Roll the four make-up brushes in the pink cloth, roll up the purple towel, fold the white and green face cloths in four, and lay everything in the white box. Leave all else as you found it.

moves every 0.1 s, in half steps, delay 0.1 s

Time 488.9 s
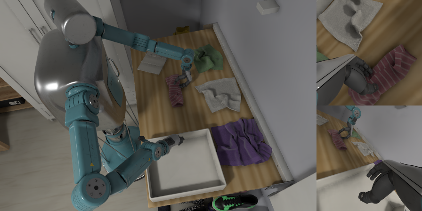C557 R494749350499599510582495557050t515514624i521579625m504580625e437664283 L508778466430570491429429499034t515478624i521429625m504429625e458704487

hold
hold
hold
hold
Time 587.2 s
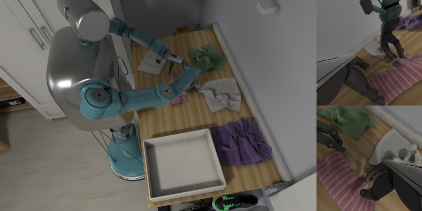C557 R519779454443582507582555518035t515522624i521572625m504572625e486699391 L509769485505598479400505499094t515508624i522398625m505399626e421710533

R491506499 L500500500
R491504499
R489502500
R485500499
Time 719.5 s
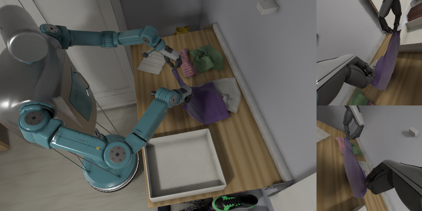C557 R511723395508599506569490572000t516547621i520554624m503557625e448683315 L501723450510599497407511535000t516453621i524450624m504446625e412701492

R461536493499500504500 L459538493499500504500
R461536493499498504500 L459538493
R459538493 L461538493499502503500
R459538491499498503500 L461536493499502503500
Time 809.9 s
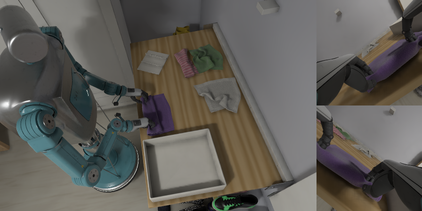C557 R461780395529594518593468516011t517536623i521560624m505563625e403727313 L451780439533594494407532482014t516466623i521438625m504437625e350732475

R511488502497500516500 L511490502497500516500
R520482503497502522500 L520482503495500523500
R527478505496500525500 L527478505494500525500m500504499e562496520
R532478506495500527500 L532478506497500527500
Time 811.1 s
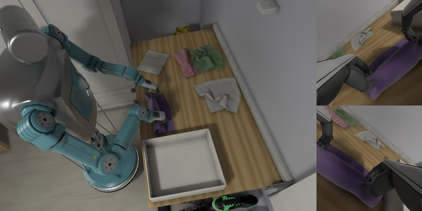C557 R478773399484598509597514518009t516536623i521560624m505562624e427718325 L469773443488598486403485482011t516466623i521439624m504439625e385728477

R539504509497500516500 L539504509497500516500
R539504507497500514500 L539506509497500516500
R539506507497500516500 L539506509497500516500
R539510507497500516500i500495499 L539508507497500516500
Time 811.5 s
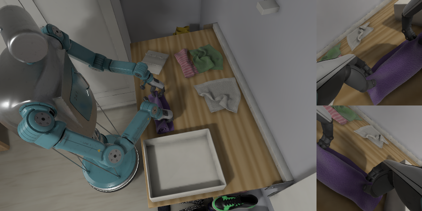C557 R486774400472596507595526517009t516536623i521560624m505562624e433714333 L476774444476596483405473483011t516465623i521439624m504439625e396723474

R537514508497500516500 L537514508497500516500
R534516507497500516500 L534518507497500516500
R528516507498500513500t500506499m500498500 L527516505498500513500
R520512503499500509500 L520512503499500509500
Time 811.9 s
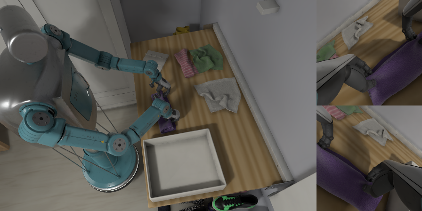C557 R492776402462592505592536517009t516536623i521559624m505562624e438708345 L483777446466592482408463484011t516465623i521439624m504439625e407716470

R511506500t500507498 L510508503
R504502501i499494498m500497499
Rt500508498
hold
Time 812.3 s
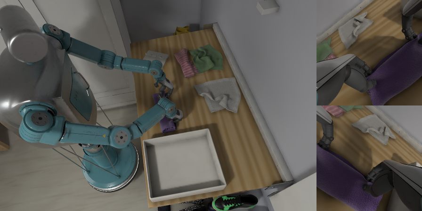C557 R494777402460591505591539517008t516537623i521559624m505561625e439707347 L484778446464591481409461484011t516465623i521439624m504439625e409715469

Lt500492498
hold
Ri500493498
R504504501 L507502502
R514510503500502500500 L517508505
R523512505499502498500m500497499 L524512506501500497500i500506499m500503499
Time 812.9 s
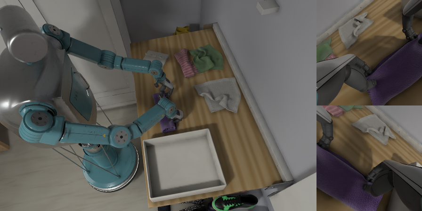C557 R495778402460591505591539516008t516537623i521559625m505561625e439706349 L486778446464591481410461484011t516465623i521439624m504439625e411714468

R525514506 L525512506
R520510503501500497500 L518510504t500491498
L510506503499500498500
Rt500509497 Li500507498
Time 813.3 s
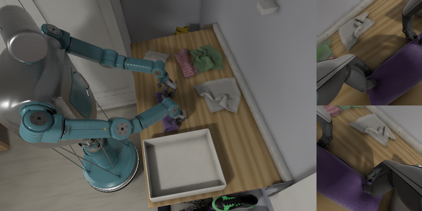C557 R499780403461592506591538516008t516537623i521559625m505560625e440703355 L489780447465592481409462484011t516466624i521439625m504439625e414710466

Lt500490497m500504499
hold
hold
Lt500489497i499507498
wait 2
R502504499499500498500 L501504502501500497500
R503502501500500494500t500508498i500494498 L503504501502500495500i500508498m501504499
R504502501501500491500t500506498m500498499 L504504501501500491500t500491498i500506498
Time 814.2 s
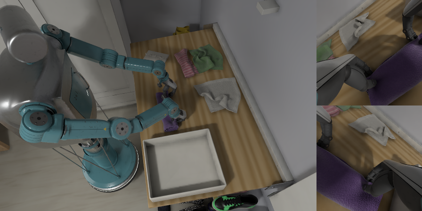C557 R499780403462592506592536516008t516537623i521559625m505560625e440703354 L490780447466592482408463483011t516466624i521440626m504440625e414711466

R506502500502500489500i500495499 L504502501502500489500t500498499i500502499m500500499
R507504502502500487500t500503499i500497499m500499500 L505502502502500487500t499503500i500497500m500497500
R507504502501500485500t499499500i500501500m500501500 L505502502503500484500t499502500i500498500m500498500
R507502502503500484500t499492501i500507500m499506501 L505502502503500484500t499506500i500493500m500493500
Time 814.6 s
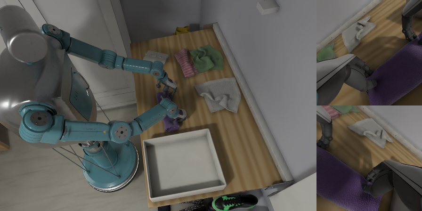C557 R501780404471595507595528517011t516534624i521559625m505561625e439706351 L491780448475595483405472483017t516470624i521437626m504438626e410714468

R504500501503498484500t499496500i500504500m499502500 L504502501503500484500t499502500i499497500m500498500
R506500500503498484500t499491500i500508500m500507500 L506502500503500484500t499508500i499492500m500493500
R506496500503500484500t499495500i500502500m500501500 L504498501503500484500t499504500i500499500m500499500
R507480502502500482500t499491500i500507500m500507500 L507480502503500484500t500508500i500494500m500493500
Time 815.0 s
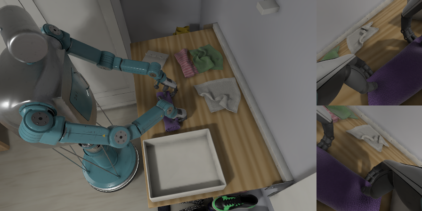C557 R503779404480598508597518518024t516527624i521566625m504566625e437709346 L493779448484598485403482483029t515476625i521432626m504433626e406717469

R506464500504498482500t499489500i500507500m500508500e498506460 L506464500504502482500t500508499i500495500m500494500
R500456500504500482500t499489500 L501456497503500480500t500508499
R491456499504502482500t500496500m500504500 L492458494504498482500t500502500e468516524
R480462497502502482500t501502500 L480460492502498482500t500498501e466514529
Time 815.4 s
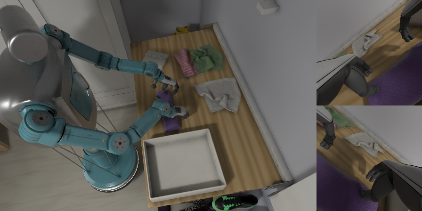C557 R504772404493599511598505518043t514516624i522573625m504574625e436711338 L494772448497599487402495482043t515484624i521426626m504426626e401720473

R473466495502502482500 L473464489502498482500e461518527
R464476494504502482500 L466476489503498480500t500497500
R461486493503502480500 L462486490503498480500
R466494493502502482500t500501500 L465494491502498482500
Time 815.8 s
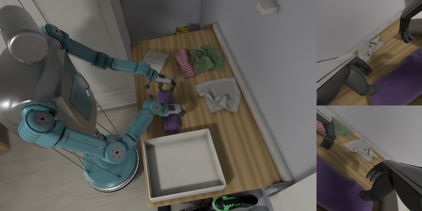C557 R498766403507599513598491516040t515519624i522574625m504574625e431715330 L489766446511599490402509481040t515481625i521426626m504426626e391725477

R473498495502502487500 L473498495503498486500
R484500497501500491500 L484500497
hold
hold
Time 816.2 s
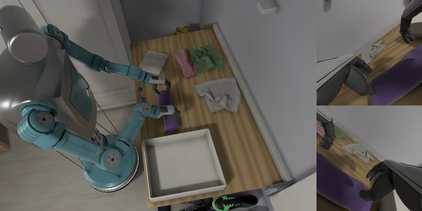C557 R494765402516598514597482516040t515519624i522574625m504574625e427718327 L484765445519598492404518480039t515480624i521426626m504426626e386727478

hold
R502504499501500502500i500501500 L500506500
R502510499499500504500 L502512499499502503500
R502518499499500509500 L504518499498502507500
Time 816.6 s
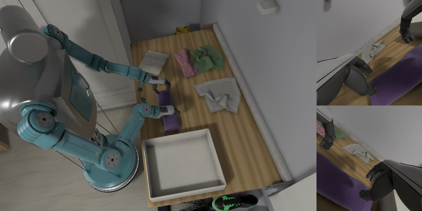C557 R494766402514598514597483516040t515520624i522574625m504574625e427718327 L484766445518598492403516480039t515480624i521426626m504426626e386727478

R504522499499500509500t500499500 L504520499497502510500t500501500m500499500
R503524497500500511500 L503526497497502510500
R503524497500498511500 L503526497499502509500
R504526499499498509500 L504524499499500509500
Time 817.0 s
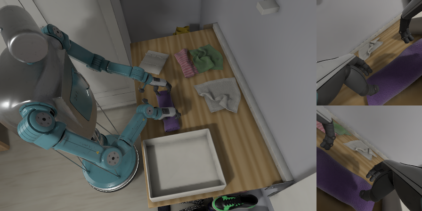C557 R494771402507599514598491516041t515519624i522575625m504574625e428717329 L485771444512599490402510482040t515481624i521426626m504425626e389726477

R504524499499500509500 L504524499499500509500
R502520499499500509500 L504520499498502507500
R502514499e508492504 L502514499498502507500
L502506499
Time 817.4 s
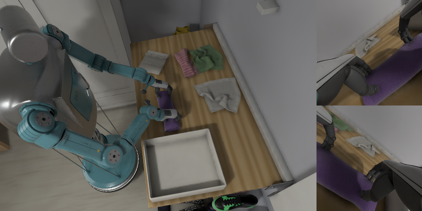C557 R494775402501599513599496517041t515519624i522575625m504574625e429717331 L485775444506599489402504482041t515481624i521426626m504425626e391726475

hold
R500502500501500502500
hold
R500500500
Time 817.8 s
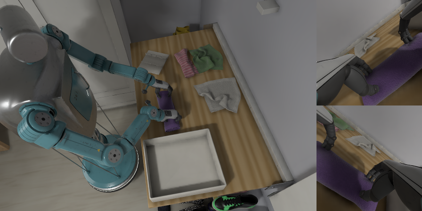C557 R494776402501599513599497517041t515519624i522575625m504574625e430716331 L485776444505599488402503482041t515481624i521426626m504425626e392725475

hold
L500502500
R500504500 L500504500
R500506500 L500508500
R500508500499498498500 L500510500
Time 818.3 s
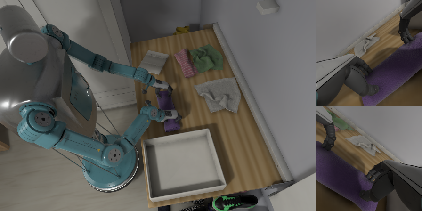C557 R494776402501599513599497517041t515519624i522575625m504574625e430716331 L485776444506599488402503482041t515481624i521426626m504425626e392725475

R500510500m500501500 L498510501
R499512498 L498510501
R500510500 L500510500
R500508500 L500508500
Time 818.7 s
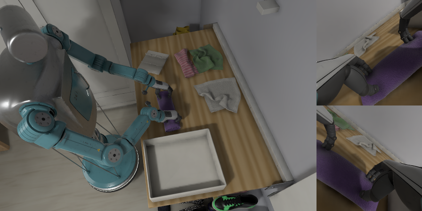C557 R494778402502599513598496517041t515519624i522575625m504574625e429717331 L485778444506599488402503482040t515481624i521426626m504425626e391726475

L500506500i500499500
R499506498498500501500 Lm500500499
L500504500
hold
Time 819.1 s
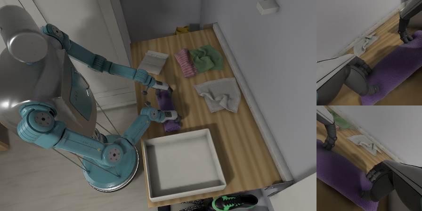C557 R494778402502599512598496518040t515519624i522575625m504574625e429717331 L485779444506599488402504482040t515481624i521426625m504426624e391726474

Rm500502501 Li501499499
hold
Lm500499501
Rt499500501 Li500499500
R499502498 Li500499501
R495502498 L496502499
R490504497t500499500 L489502498m499500501
R483504495 L482504496
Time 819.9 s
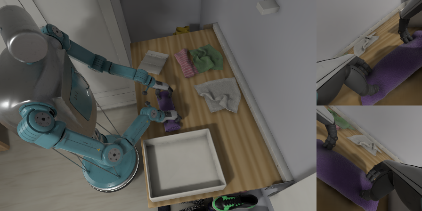C557 R494778401502599512598496518040t515520625i522575625m504575625e429717331 L485779444506599488402504482041t515481624i522425625m504425625e391726475

R476502494 L477502495i500501500
R474502492i499500500 L475502496m500501500
R474502492t500499500 L475502496
R475504494i499499500m500499500 L475504494i499501500
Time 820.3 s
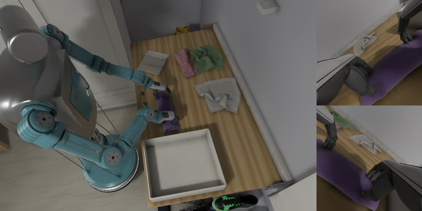C557 R489778400502599512598496518042t515519625i521575625m504576626e426719328 L480779443506599488402504482041t515481624i521424626m504425626e387728475

R475502494 L473504495i499502500
R475502494i500499500 L473502495
R475502494t501500500 L475502496t500501500m500501499
R475502494m499498500 L475504496e484504508
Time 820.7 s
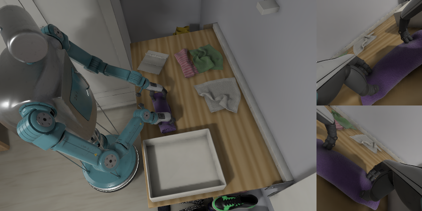C557 R483779399502599512598496518042t515519625i521575625m504576626e423720325 L475779442506599488402504482041t515481624i521425626m504425626e382729476

R475504494 L475504494m501501499e482504509
R475502494 L473502495e480504505
R475502494m500499500 L473502495e480504503
R473502495i501499501 L475502494i501501499e480504503
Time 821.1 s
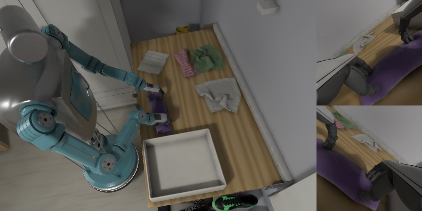C557 R479779398502599512598496518041t515519625i521575625m504575626e421721322 L470779441506599488402504482041t515481624i521426626m505425625e378730477

R475502496500502500500 L475504496e482504502
R480502497i501499500 L480504497m500501501e484504502
R484504497 L484502497e487504500
Rm500499499 Lm499501501e494502500
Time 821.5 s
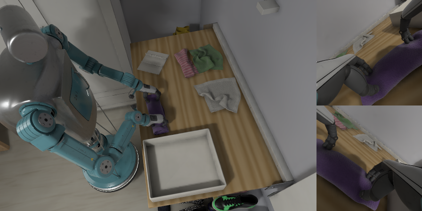C557 R474779397502599512599496517041t515519625i522574626m504575626e418722320 L466779440506599488402504482041t515481624i522426625m505425625e375731478

R497502499501500502500 L496502499500498500500
Rt499500500 Lt500500501i499500501
hold
Rt499500499
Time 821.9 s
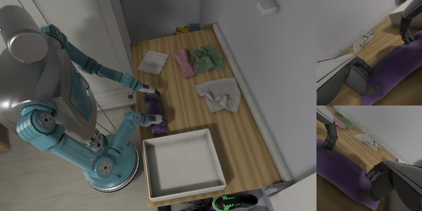C557 R473779397501599513599496517041t515519625i522574626m504575625e418722320 L465779440506599489402504481041t515481625i521426625m504426626e374731477

hold
R500496500i499501499 L500498500m500500499
R500486500500498500500i499501500 L500488500501502502500t500501499i500499499
R501472502499496498500i499501500m500500501 L500474500502504499500m500499499
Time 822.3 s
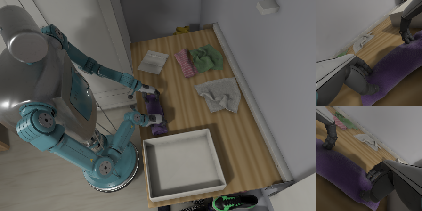C557 R473777397501599513598496518041t515519624i521575625m504575625e418722320 L465777439506599489402504482041t515481625i521425625m504425625e375731478

R503460503501494497500 L501460502501506497500i500499500
R505456502501492497500t500500501e518484485 L503456503499510498500m500499500
R507456502499488498500m500501500 L506458504500512500500
R513462502499486498500i501500500 L510462503502514499500
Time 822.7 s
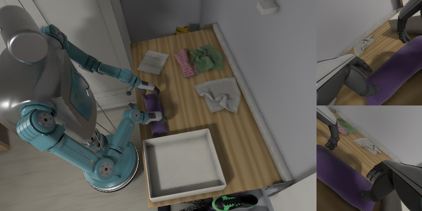C557 R475768397502599513597495524042t515519625i521575625m504575626e421719317 L466769440506599489401505489042t515482624i521424626m504425625e376729481

R522464503499482498500 L515462505502516499500
R533466503497478499500 L520466508502520499500
R541470502497476497500 L525470510504524499500
R541476502497476497500 L525476510504524499500
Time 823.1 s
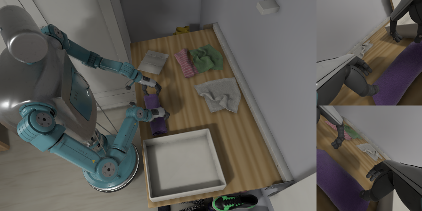C557 R481762398502599512593494537042t515519625i521575625m504576626e427714315 L469762442505599490400506502042t515482624i521424626m504425625e381726486

R535482502497480499500 L522482507502522499500
R524490502500486500500 L515490505502514499500
R511496500
hold
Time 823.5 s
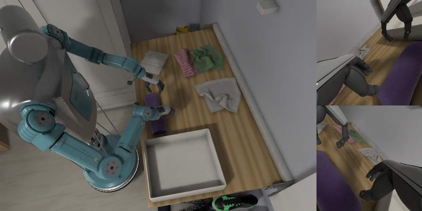C557 R486760398502599511588493547042t515519625i521575625m504576626e431710315 L473760443505599491401506513042t515482624i521424626m504424625e385723489

R500500500 L500500500
hold
B501500500
B507501500
B519504500
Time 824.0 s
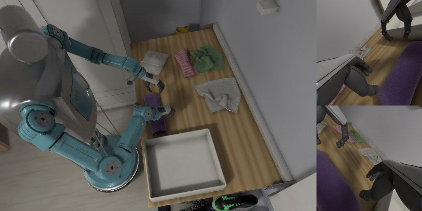C557 R487759398502599511588493547042t515519625i521575625m504576626e432710316 L473760443505599491401506513042t515482624i521424626m504424625e386723489

B533507501
B545509501
B553511501
B558512501
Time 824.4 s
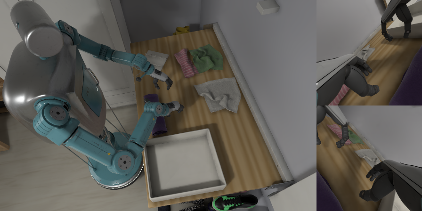C557 R504760406502599511588493547042t515519625i521575625m504576626e449711323 L491760450505599491401506513042t515482624i521424626m504424625e403723496

B559512501
B557511501
B551510501
B541508501
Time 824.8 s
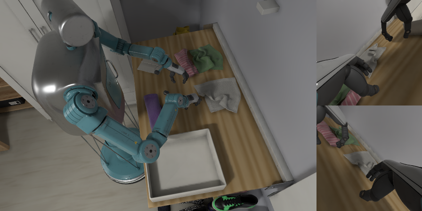C557 R528760416501599511588493547042t515519625i521575625m504576626e473710332 L514760460505599491401506512042t515482624i521424626m504424625e426723506

R497498499499500498500 B529506501
B516504500
hold
hold
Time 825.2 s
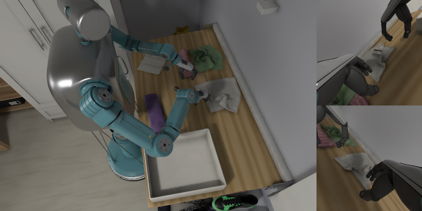C557 R536760419502599511588493547042t515519625i521575625m504576626e482710336 L523760464505599491401506512042t515482624i521424626m504424625e434723509

L497498499
hold
hold
R500500500
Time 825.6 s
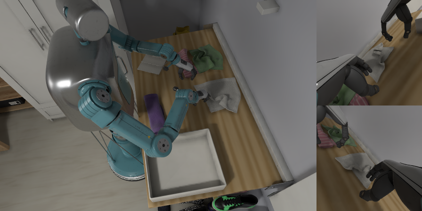C557 R535760419502599511588493547042t515519625i521575625m504576626e481711336 L522760463505599491401506512042t515482624i521424626m504424625e434723509

hold
hold
hold
R508506499500496500500 L506506500500504500500
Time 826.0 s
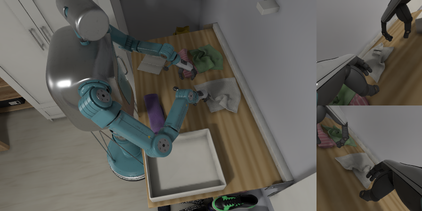C557 R535760419502599511588493547042t515519625i521575625m504576626e481711336 L522760463505599491401506512042t515482624i521424626m504424625e434723509

R519512500498490501500m500499500 L513512502501510502500t500499500i500501500
R532518499496484501500 L522518503503518501500
R540524500496480501500 L529522503503522501500
R542526500499478503500 L530526502503524501500
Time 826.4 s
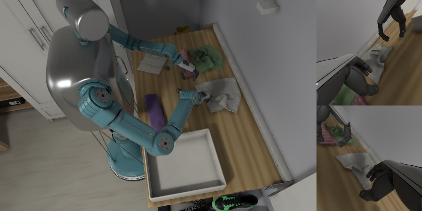C557 R541763419500600509582495556041t515519625i521575625m504575626e484708338 L526763464503600492403505523041t515481624i521425626m504424625e438721510

R542526500499476503500i500499500 L530526502501524502500
R544524497498478501500 L531526504501524502500m500501500
R544526497496478499500 L531526504503522501500
R544526499496478499500 L530526502503522501500
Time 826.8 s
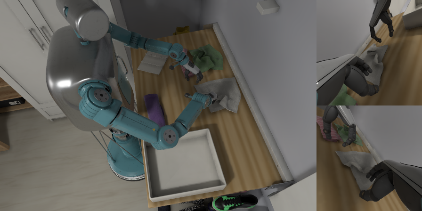C557 R550769418498600507572497569041t515519625i521574625m504575626e490704344 L532769464500600493408503539041t515481624i521425626m504425625e445717509

R542524500496478501500 L530524502503522501500m500499501
R533520499498482501500 L524520502503520501500m500500501
R525516499499486498500 L518514502502514499500
R513510500499492498500 L509508501500508500500m500501500
